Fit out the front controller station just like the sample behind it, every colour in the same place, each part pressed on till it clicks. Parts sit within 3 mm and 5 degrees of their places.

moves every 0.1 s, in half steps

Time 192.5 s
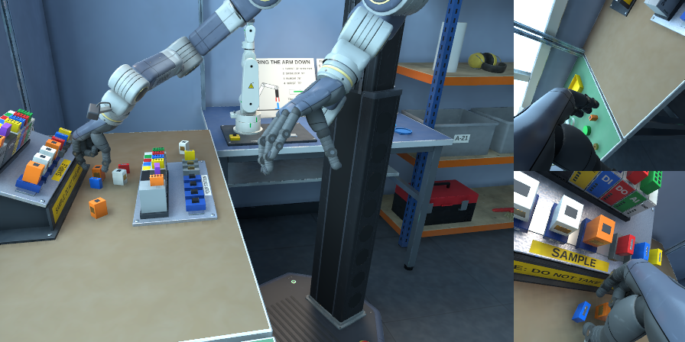C524 R401597468500600501403500524024t515519624i515574625m506543574r490541566l479539560e447540538 L518561392507592462598500519096t515512623i521394624m504394625r487393622l472396602e540557475

R498508500
hold
hold
hold
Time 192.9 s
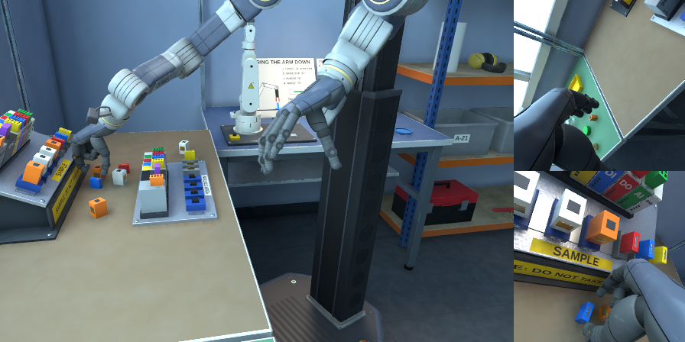C524 R400600468500600500403500525024t515519624i515574625m506543574r490541566l479539560e448541537 L518561393507592462598500519096t515512623i521394624m504394625r487393622l472396602e540557475

R502498500e516520496
Re534540491
R504498500e542544487
Re544540483
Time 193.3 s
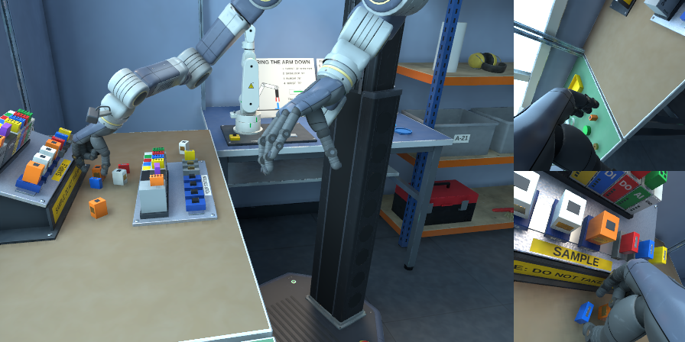C524 R400599468500600500403500524024t515519624i515574625m506543574r490541566l479539560e454547536 L518561392507592462598500519096t515512623i521394624m504394625r487393622l472396602e540557475

Re544538481
Re542534479
Re540530477
Re537526475
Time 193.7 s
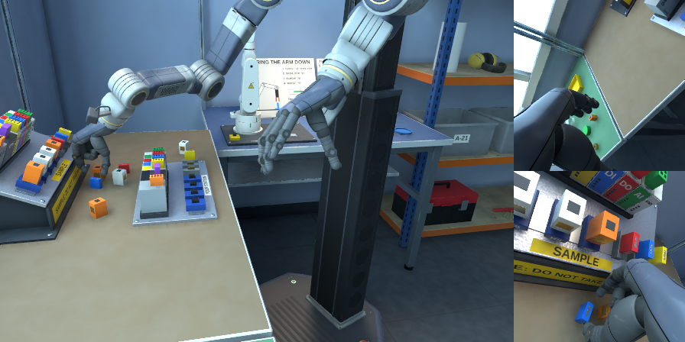C524 R400599468500600500403500525024t515519624i515574625m506543574r490541566l479539560e463555531 L518561392507592462598500519096t515512623i521394624m504394625r487393622l472396602e540557475

Re537522475
Re535520475
Re533518473
Re531514475
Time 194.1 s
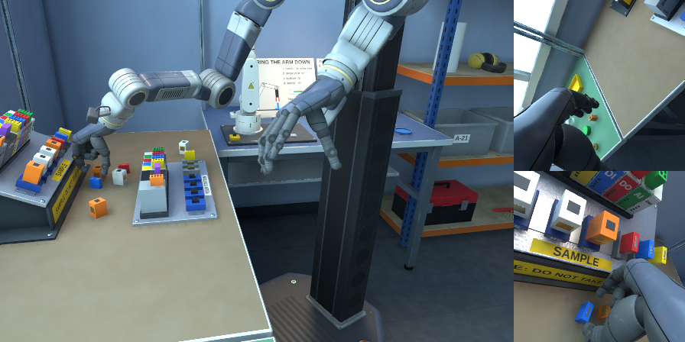C524 R400599468500600500403500524024t515519624i515574625m506543574r490541566l479539560e471560526 L518561393507592462598500519096t515512623i521394624m504394625r487393622l472396602e540557475

hold
hold
hold
R502514502
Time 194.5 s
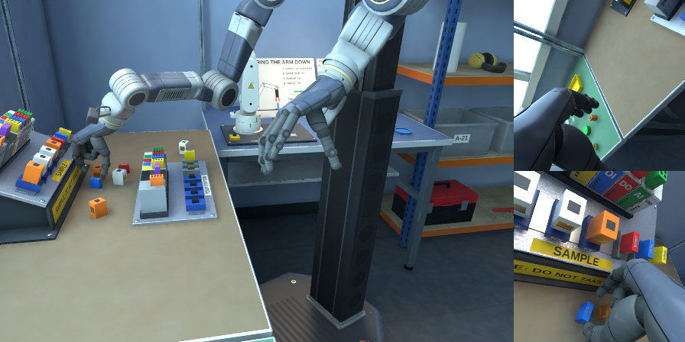C524 R400600468500600500403500524024t515519624i515574625m506543574r490541566l479539560e473560524 L518561392507592462598500519096t515512623i521394624m504394625r487393622l472396602e540556475

R502528502t500504500i500496500
R504530500t500505500i500495500
R502526498i500495500
R502514500t500504500i500495500
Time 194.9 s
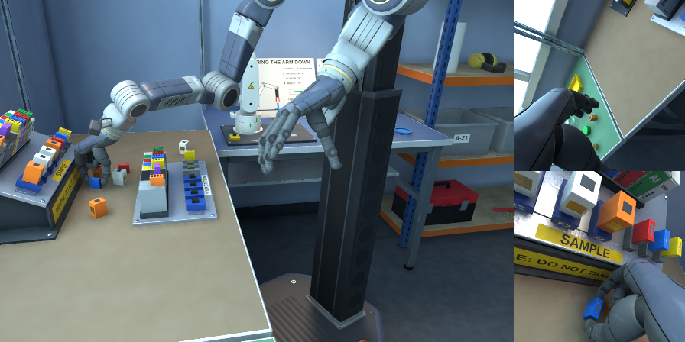C524 R400606468500600501403500524017t515524624i515569625m506543574r490541566l479539560e474561524 L518561392507592462598500519096t515512623i521394624m504394625r487393622l472396602e540556475

Rt500503500i500495500
Rt500504500i500495500
Rt500504500i500495500
Rt501512497i502488496m500500499r500500499l500501499
Rt502525492i504475490m500500497r500500497l501500498
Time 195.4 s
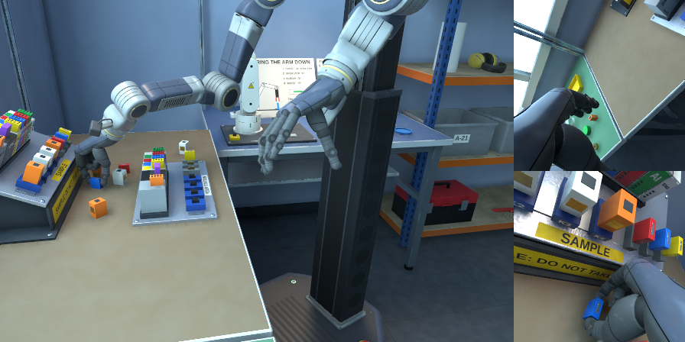C524 R400606468500600500403500525013t515526625i515565626m506543574r490541566l479539559e475561524 L518561392507592462598500519096t515512623i521394624m504394625r487393622l472396602e540556475

Rt504535485i506466483l501500497
R502494500i506468484m500500497r500500497l501500497
R502470500t504535485i506466484m500500497r500500497
R504440502i506466484m500500497l500500498
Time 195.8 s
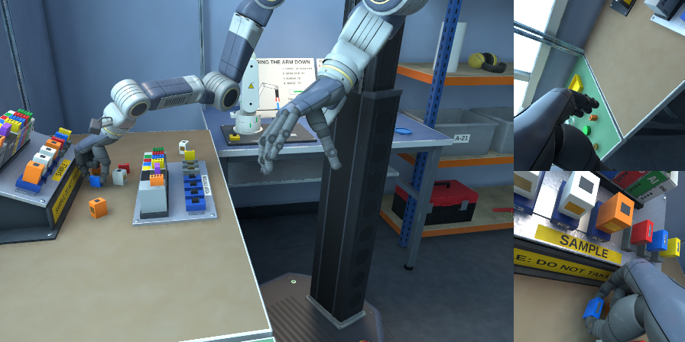C524 R400604468500600500403500525011t515528624i516564625m507544570r490541562l479539556e474561524 L518561392507592462598500519096t515512623i521394624m504394625r487393622l472396602e540556475

R516418508500496500500m500500497r500500497l500500498
R532410513500492500500
R557424525500488500500m500500497r500501497l500501498
R575442534500484500500
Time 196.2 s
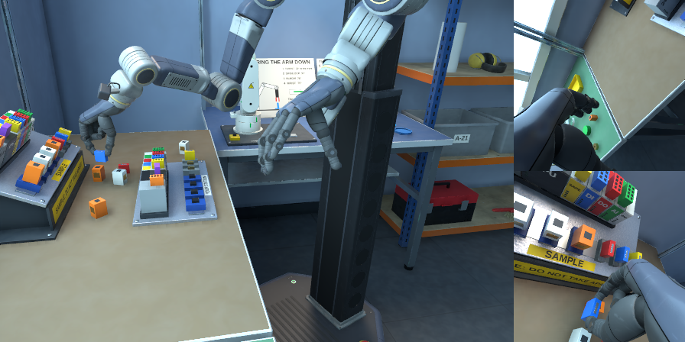C524 R407586471499600500402499519011t515528624i515564625m507544567r490541559l479539554e477562526 L518561392507592462598500519096t515512623i521394624m504394625r487393622l472396602e540556475

R589462538502480500500m500500497r500501498l500501498
R595478542502478498500
R597490542500478498500
R597498542502478500500m500501499r500501499l500501499
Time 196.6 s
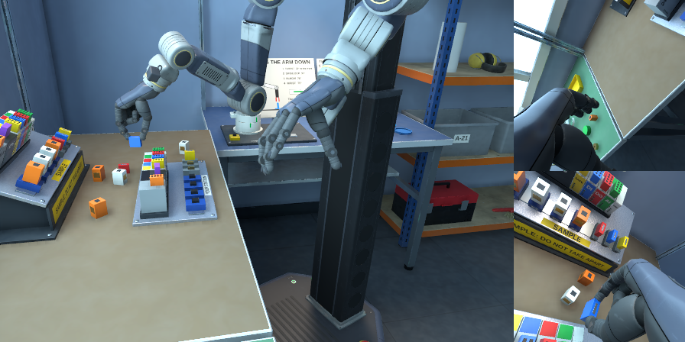C524 R424580479499600500400499505011t515528624i515564625m507544564r490542557l478540552e497567533 L518561393507592462598500519096t515512623i521394624m504394625r487393622l472396602e540556475

R597504542502478500500
R597508542500478500500
R589514540500480500500
R575522534500484498500
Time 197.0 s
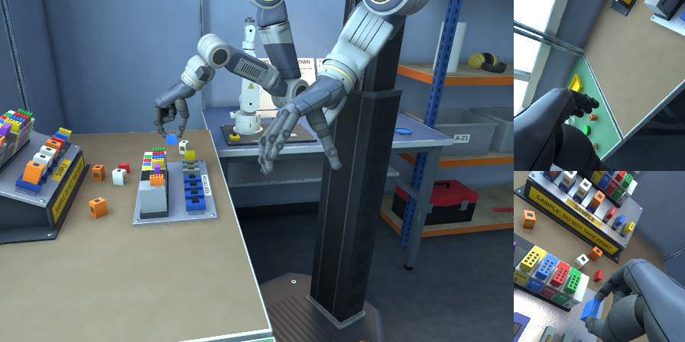C524 R448582489499600500401499487011t515528624i515564625m507545563r490542556l478541551e531563537 L518561392507592462598500519096t515512623i521394624m504394625r487393622l472396602e540556475

R555536525502488498500
R536548517502492500500
R518554510500496500500
R506548502
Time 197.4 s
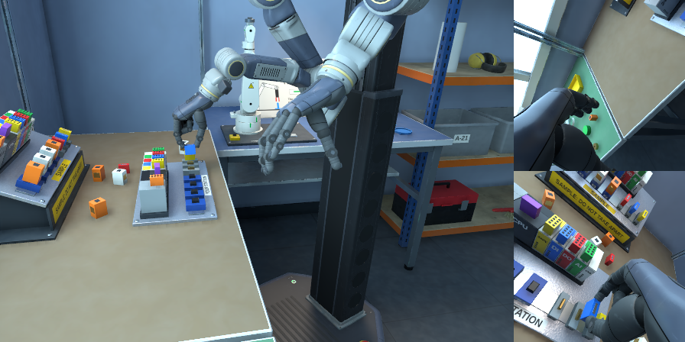C524 R456592493500600501402500480011t515528624i515564625m507545563r490542556l478541551e547555540 L518561392507592462598500519096t515512623i521394624m504394625r487393622l472396602e540557475

R502528500
Re508496494
hold
R502500500
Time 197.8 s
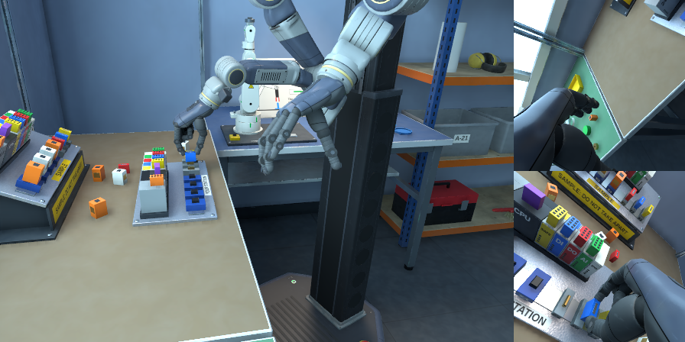C524 R456595493500600500402500480011t515528624i515564625m507545563r490542556l478541551e548554540 L518561392507592462598500519096t515512623i521394624m504394625r487393622l472396602e540556475

R502496502
R498474506
R490450514500500502500
R473450539
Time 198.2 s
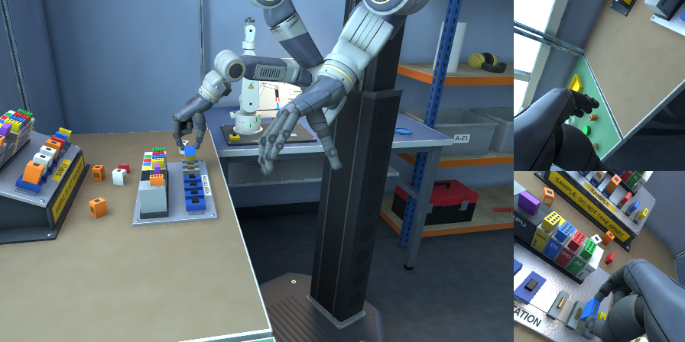C524 R455590495499600500402499480011t515528624i515564625m507545563r490542556l478541551e547555540 L518561392507592462598500519096t515512623i521394624m504394625r487393622l472396602e540556475

R455464563500500504500
R448484573500500504500
R448502575500500504500
R457520561502500504500
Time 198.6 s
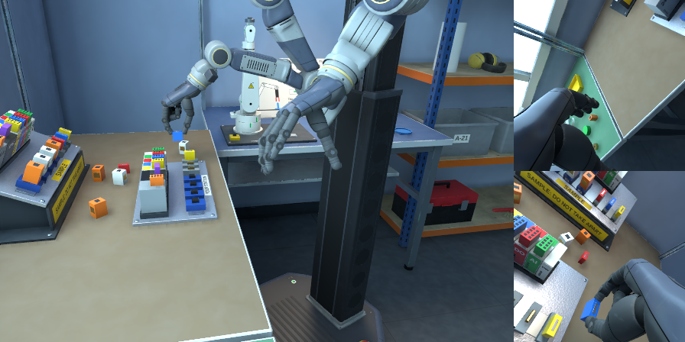C524 R444586510497600500402497480011t515528624i515564625m507545563r490542556l478541551e543558536 L518561392507592462598500519096t515512623i521394624m504394625r487393622l472396602e540556475

R471532543502500504500
R485536526
R492536516500500502500
R496538510
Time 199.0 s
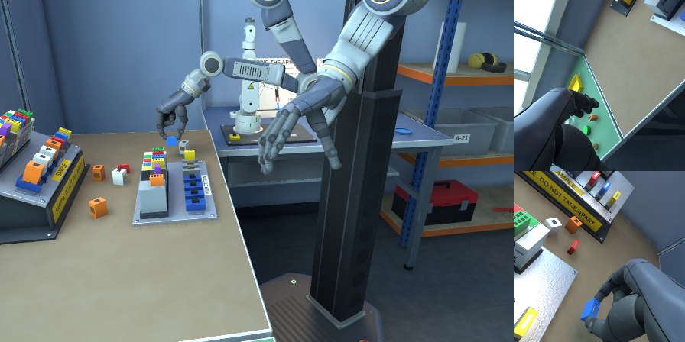C524 R439593516495600501402495480011t515528624i515564625m507545563r490542556l478541551e542558535 L518561392507592462598500519096t515512623i521394624m504394625r487393622l472396602e540556475

R498538508
R498536504
R500534502
R502524500
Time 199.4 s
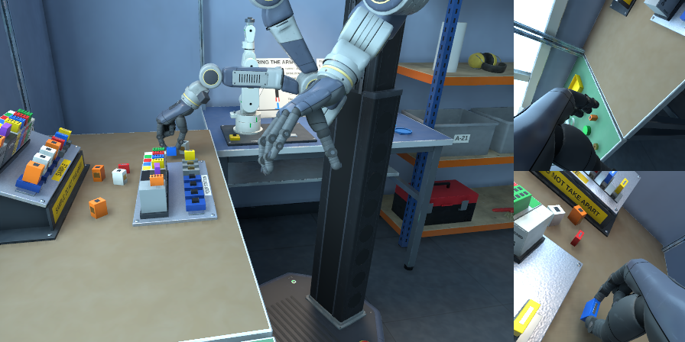C524 R438601517495600501402495480011t515528624i515564625m507545563r490542556l478541551e542558535 L518561392507592462598500519096t515512623i521394624m504394625r487393622l472396602e540556475

R502514500
R502506500
hold
hold
Rt502518494i503482494
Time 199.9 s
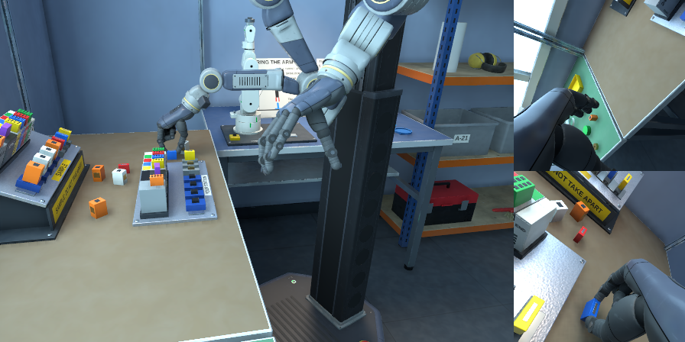C524 R438604517495600501402495480011t515528624i515564625m507545563r490542556l478541551e543558535 L518561392507592462598500519096t515512623i521394624m504394625r487393622l472396602e540556475

R500500500t500501500i500499500
Rt500499500i500501500
Rt500498500i500503500
Rt500497500i500503500
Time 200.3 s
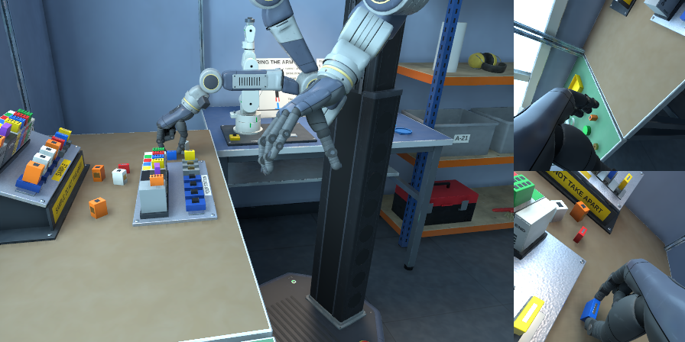C524 R438604517495600501402495480015t515526624i515566626m507545563r490542556l478541551e543558535 L518561392507592462598500519096t515512623i521394624m504394625r487393622l472396602e540556475

Rt500492500i500507500m500499503r500499502l500499501
Rt501494500m500500506r500499504l501497503
Rm500498507l501498505
Rm499500506r500499506l500499503
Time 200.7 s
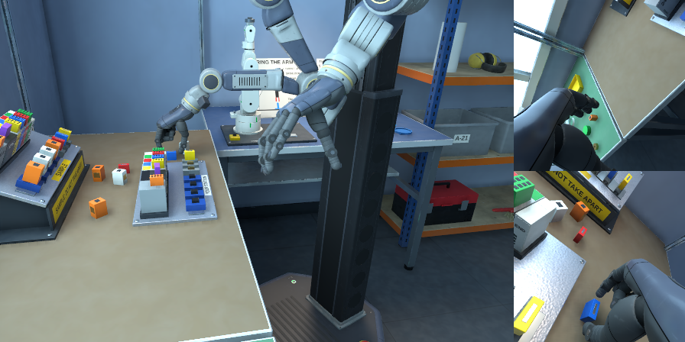C524 R438604517495600501402495480024t515519624i515573625m507544569r490541560l479539554e543558535 L518561392507592462598500519096t515512623i521394624m504394625r487393622l472396602e540556475

Rt500501500m499500505l500500502
Rr500499505l500500502
Rm500500502r500500502
R502498502r500500502l501500502
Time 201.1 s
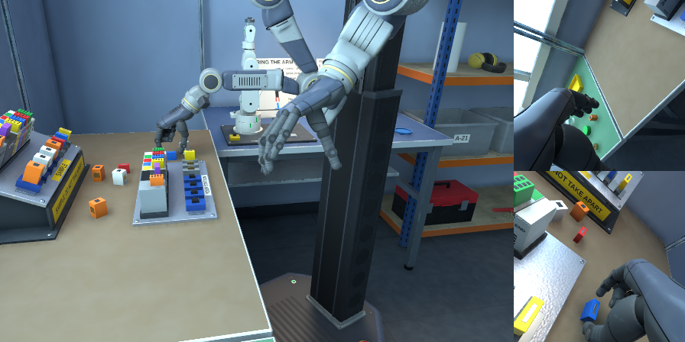C524 R438604517495600501402495480024t515520624i515574626m506543573r490540565l478539557e543558535 L518561392507592462598500519096t515512623i521394624m504394625r487393622l472396602e540556475

hold
R502484500m500500501l500500502
R502458500
R500460502500500496500
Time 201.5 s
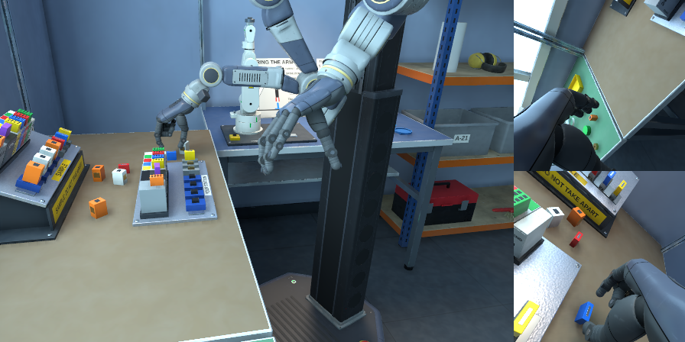C524 R438598518495600501402495480024t515520624i515574626m506543574r490540566l479539559e542558535 L518561392507592462598500519096t515512623i521394624m504394625r487393622l472396602e540556475

R498492502500500492500
R498510502498498492500
hold
hold
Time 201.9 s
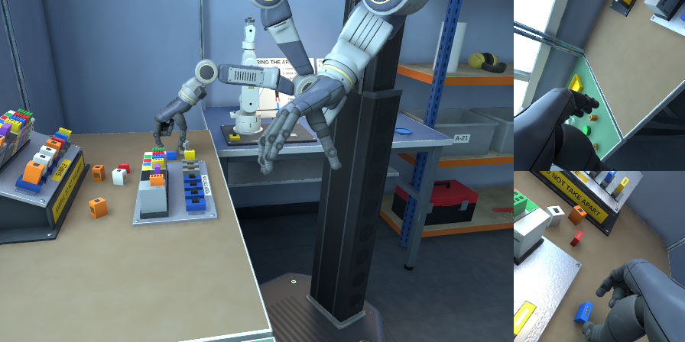C524 R438599518499600500402499479024t515520624i515574626m506543574r490540566l478539559e539560534 L518561392507592462598500519096t515512623i521394624m504394625r487393622l472396602e540556475

R502500500
hold
R502508500
R504522498
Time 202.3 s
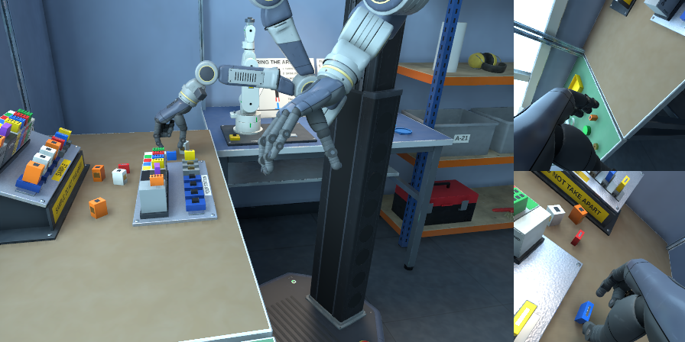C524 R438601518499600500402499479024t515520624i515574626m506543574r490540566l478539559e539560534 L518561392507592462598500519096t515512623i521394624m504394625r487393622l472396602e540556475

R504530498t500505500i500495500
R504530500
R502522502i500495500
Rt500504500i500495500
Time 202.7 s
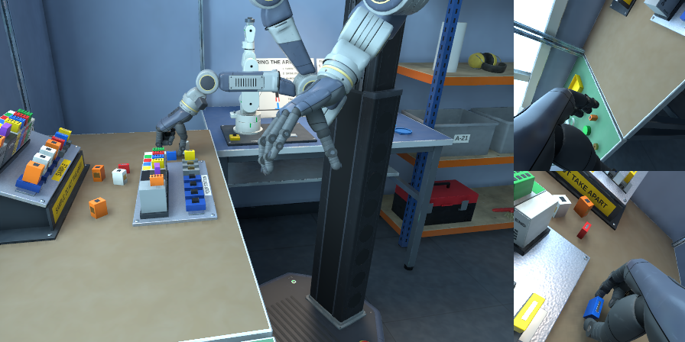C524 R438607518500600500402500479016t516525624i516569626m506543574r490540566l478539559e540559535 L518561392507592462598500519096t515512623i521394624m504394625r487393622l472396602e540556475

R500500500500500500500i499495500
Rt500504500i500494500
Rt499500500i500498500
Rt500514496i502486495m500500498r500500498l501500499
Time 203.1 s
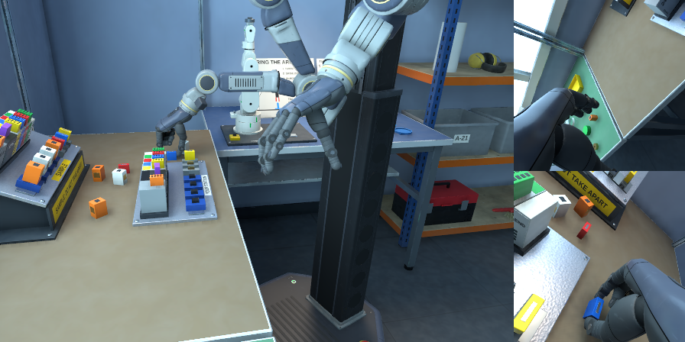C524 R438607517500600500402500479014t515526625i515566626m506543574r490540566l478539559e540559535 L518561392507592462598500519096t515512623i521394624m504394625r487393622l472396602e540556475

R504482500t502527490i504473489m500500497r500500497l501500497
R504456498t504536485i506466484m500500497
R514434486m500500497r500500497l501500497
R527426467m500500497r500500497l501500497
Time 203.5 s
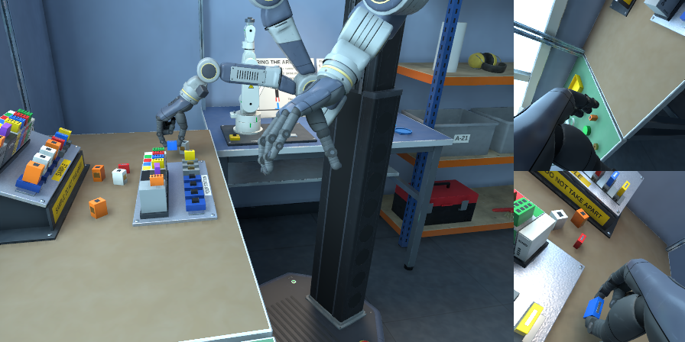C524 R439598516499600500402499479011t515528624i515565625m506543571r491540563l479539556e540559535 L518561393507592462598500519096t515512623i521394624m504394625r487393622l472396602e540556475

R541438447500502500500m500500497
R553464431i506466484m500500497r499500497l500500498
R558490425
R554506427m500500497r500500497l500501498
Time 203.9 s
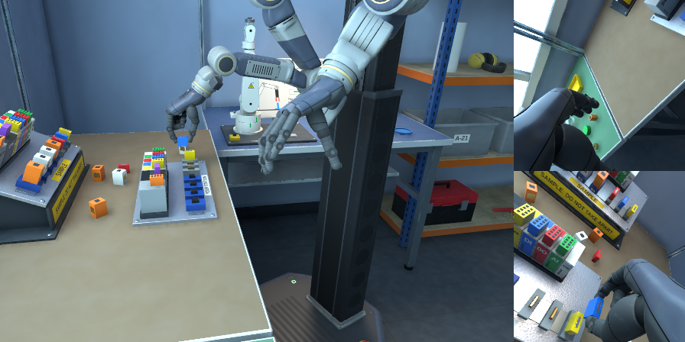C524 R451590500499600500402499480011t515528624i516565625m506544567r490540559l479539553e545556539 L518561392507592462598500519096t515512623i521394624m504394625r487393622l472396602e540556475

R543518441
R525532467m500500497r500501498
R512530486500500498500
R504514496m500501498l500501499
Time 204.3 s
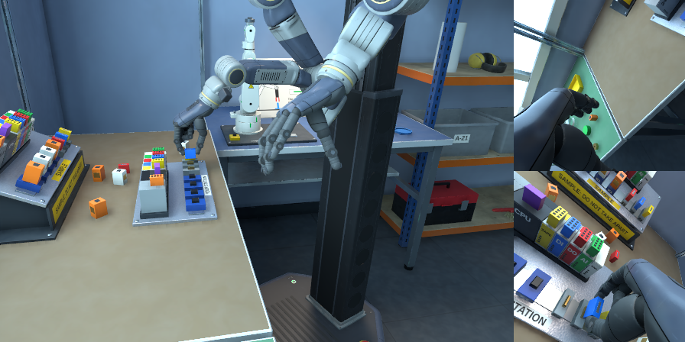C524 R456595493500600500402500480011t515528624i516565625m506544564r490541558l479540552e547554541 L518561392507592462598500519096t515512623i521394624m504394625r487393622l472396602e540556475

Rr500501499
R502500502
hold
Rt505535485r499501499l500501500
hold
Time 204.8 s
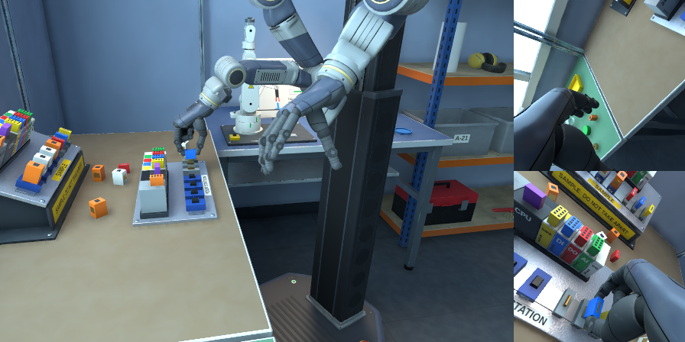C524 R456595493500600500402500480011t515528624i516565625m506545563r490542556l479541551e547554541 L518561392507592462598500519096t515512623i521394624m504394625r487393622l472396602e540556475

R500506502500502500500
R500512502
R502516500500502500500
R502518500
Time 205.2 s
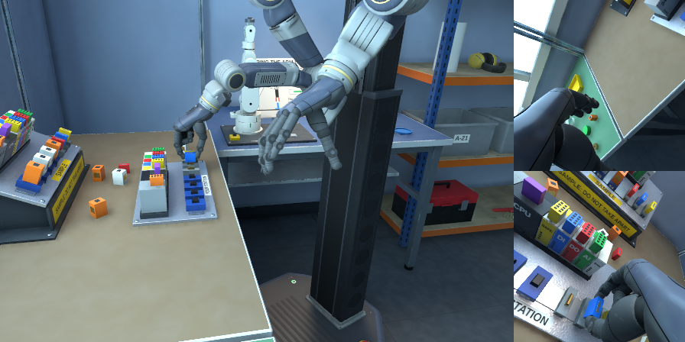C524 R456598493500600500402500481011t515528624i516565625m506545563r490542556l478542551e547554541 L518561392507592462598500519096t515512623i521394624m504394625r487393622l472396602e540556475

R502522502
R502528502
R502532502
R500534502
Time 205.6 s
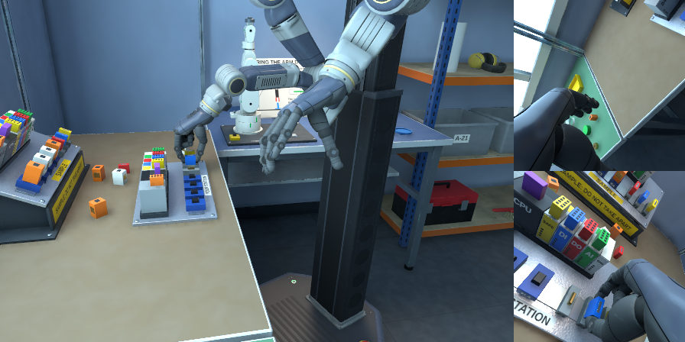C524 R456600493499600500402499481011t515528624i515564625m506545563r490542556l478542551e548554541 L519561393507592462598500519096t515512623i521394624m504394625r487393622l472396602e540556475

R502532502
R502530502502500498500
hold
hold
